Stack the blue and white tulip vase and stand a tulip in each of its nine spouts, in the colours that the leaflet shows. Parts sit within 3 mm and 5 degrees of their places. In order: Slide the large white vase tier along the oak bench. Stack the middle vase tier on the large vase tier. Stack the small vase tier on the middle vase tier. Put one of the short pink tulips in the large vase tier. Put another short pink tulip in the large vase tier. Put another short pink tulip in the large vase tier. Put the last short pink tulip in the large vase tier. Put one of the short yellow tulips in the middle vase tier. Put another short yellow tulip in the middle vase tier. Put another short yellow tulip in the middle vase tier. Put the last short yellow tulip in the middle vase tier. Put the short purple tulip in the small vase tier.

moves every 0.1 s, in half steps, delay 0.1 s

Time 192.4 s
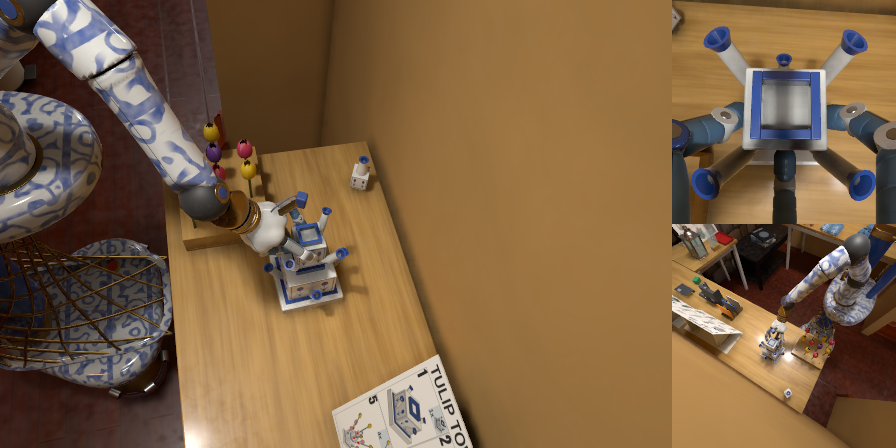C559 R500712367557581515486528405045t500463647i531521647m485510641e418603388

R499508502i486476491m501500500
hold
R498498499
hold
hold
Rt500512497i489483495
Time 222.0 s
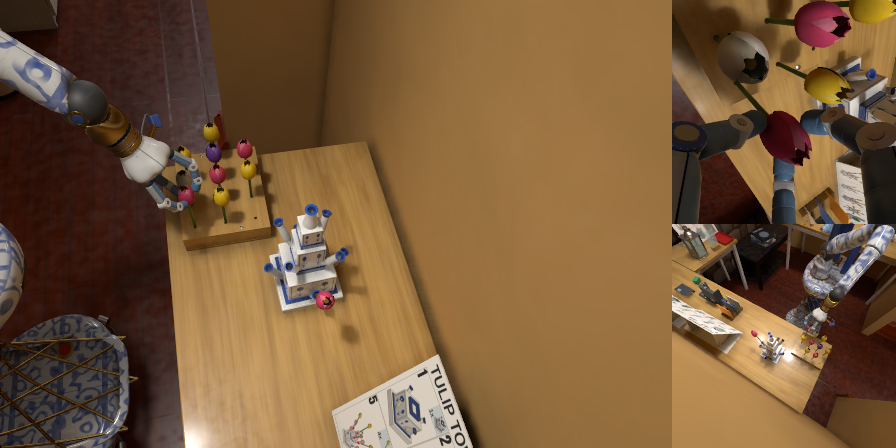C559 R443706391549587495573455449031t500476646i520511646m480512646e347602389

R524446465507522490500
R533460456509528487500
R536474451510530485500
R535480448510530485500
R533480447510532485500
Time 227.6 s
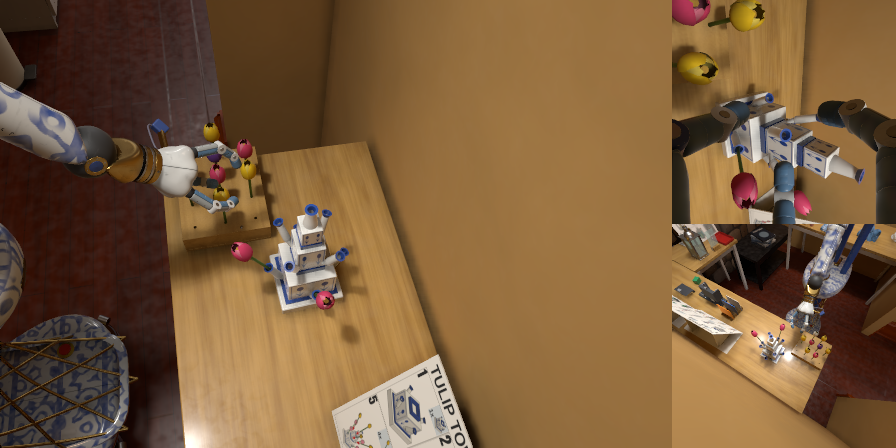C559 R465690387565567535576440474060t500462647i533519647m467519647e375587345

R490506518492462502500
R490508515494464503500
R487512516495464502500
R485516515493462501500
R482522513492462502500
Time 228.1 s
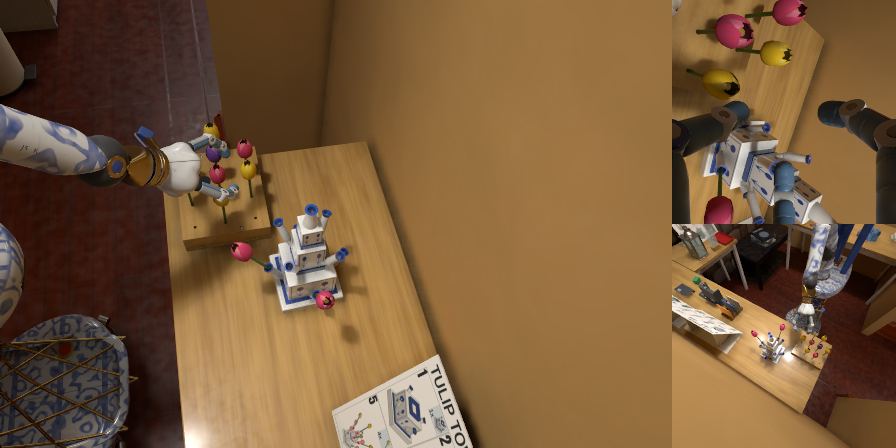C559 R461693392549572550579440508060t500462647i533519647m467519647e384591327

R484522512493464501500e578586349
R487516511496464500500e575612350
R487514511496464500500e559612387
R480522516493462501500e550602429
R482528520493464501500e544590458
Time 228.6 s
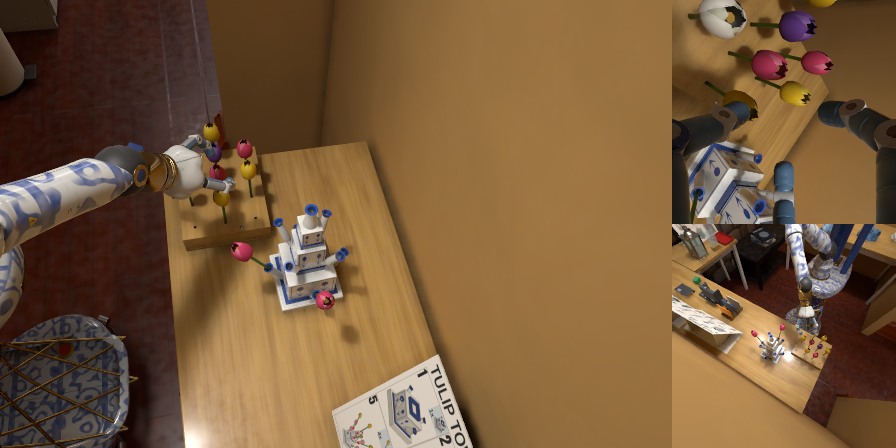C559 R456698396531576557571442539060t500462647i533519647m467519647e401616296

R486536522495468502500
R489542524495472502500
R495542522496482500500
R498534520497490501500
R499518511
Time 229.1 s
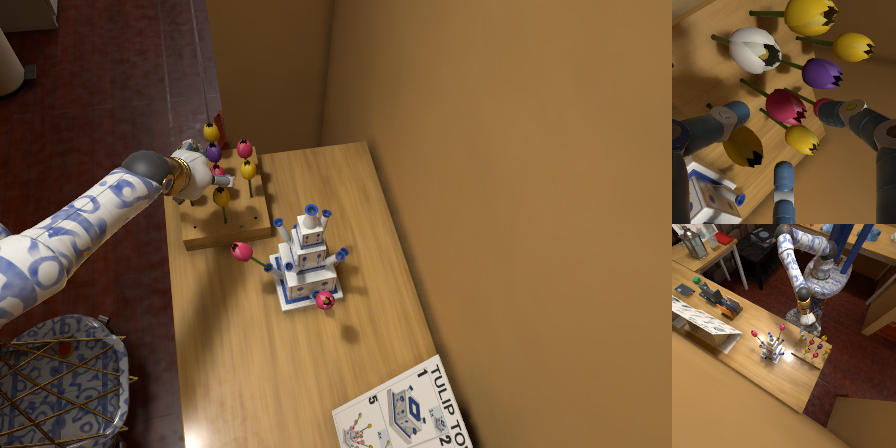C559 R454709401517579559561444556060t500462647i533519647m467519647e409631296

hold
hold
hold
hold
R504510509501502498500t500506500i495497500m505497500
R507518517
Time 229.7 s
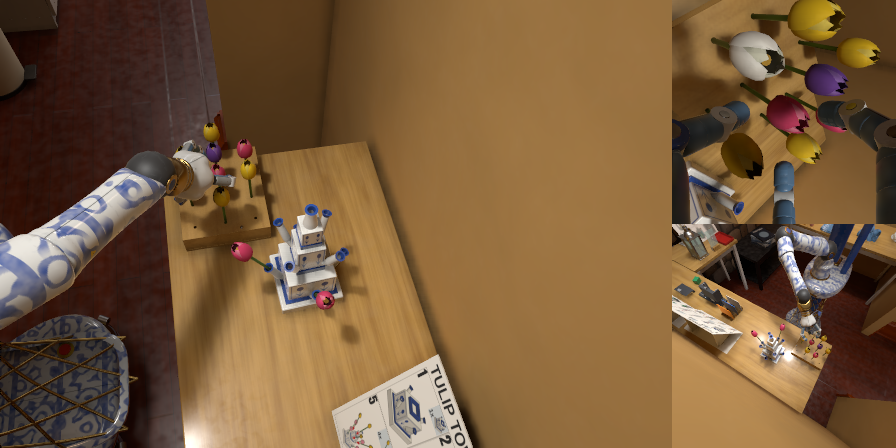C559 R454709402517579559561444556060t500462647i533519647m467519647e410631297

R508524523t500506500
R508526523499500497500t500506500i495497500m505497500
R507524517t500506500i495498500m505497500
R502516513t500506500i495497500m505497500
R502508505t500506500i495497500m505497500
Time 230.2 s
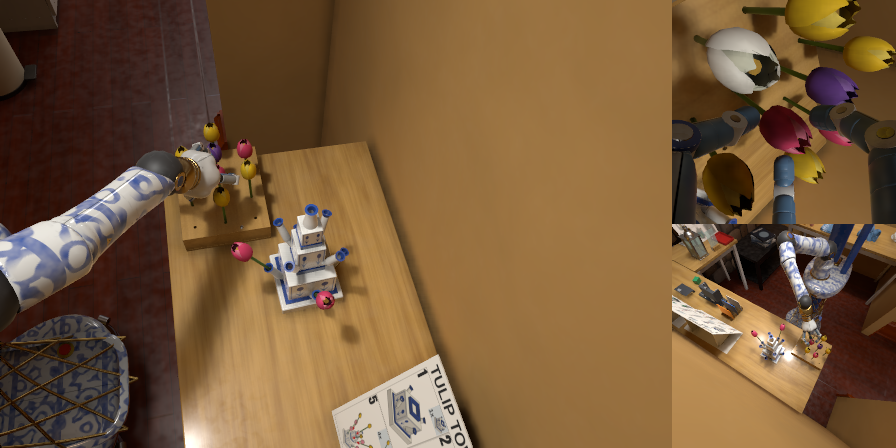C559 R456716408519579559560443556041t500472647i525515647m475514647e414633304

Rt500506500i495497500m505497500
R500500500t500506500i495497500m505497500
Rt500501500i499500500m502499500
Rt500504498i495497498m505497498
Rt500505498i493496497m506496497
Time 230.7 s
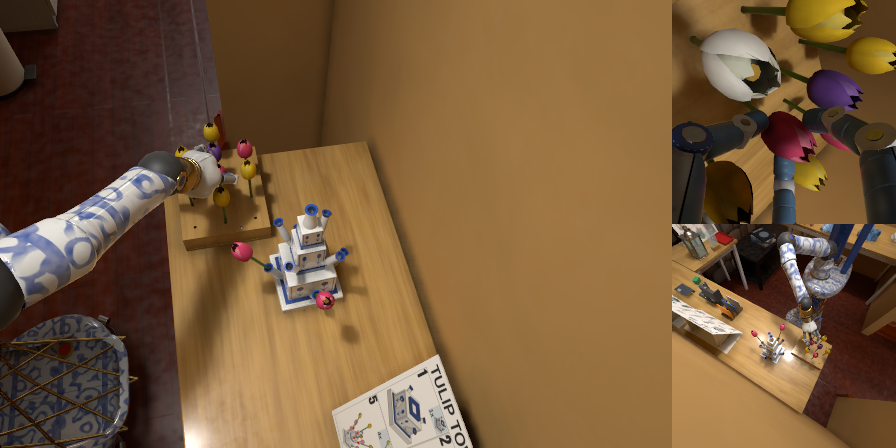C559 R456716408519578559560443556032t500477647i522512647m479512647e414633304

Rt500505498
R500496500t500504498i495497497m505497497
R500478500i495498498m504498498e497498494
R500458500i496498498e492490486
R500438500e487480486
